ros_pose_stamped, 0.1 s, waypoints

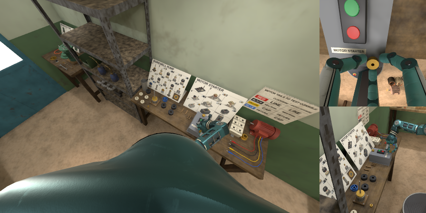R 418 -267 101, 0 -2 -100, -77 -64 1, 29, tips 0 -22 152, 21 12 153, -20 11 152. Base. Camera 97 11 926, 51 9 -85, 17 -99 0
pose: {position: {x: 0.4180, y: -0.2671, z: 0.1008}, orientation: {x: 0.904, y: -0.427, z: 0.002, w: 0.008}}
gripper: {position: 0.0292}
thumb: {thumb_x: 0.0000, thumb_y: -0.0223, thumb_z: 0.1516}
index: {index_x: 0.0206, index_y: 0.0119, index_z: 0.1527}
middle: {middle_x: -0.0195, middle_y: 0.0113, middle_z: 0.1521}
base: {forward: 0.0000, left: 0.0000, turn_left: 0.000}

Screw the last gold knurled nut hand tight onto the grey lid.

pose: {position: {x: 0.4180, y: -0.2673, z: 0.1007}, orientation: {x: 0.958, y: -0.286, z: -0.003, w: 0.010}}
gripper: {position: 0.0307}
thumb: {thumb_x: 0.0000, thumb_y: -0.0230, thumb_z: 0.1517}
index: {index_x: 0.0212, index_y: 0.0115, index_z: 0.1529}
middle: {middle_x: -0.0200, middle_y: 0.0114, middle_z: 0.1521}
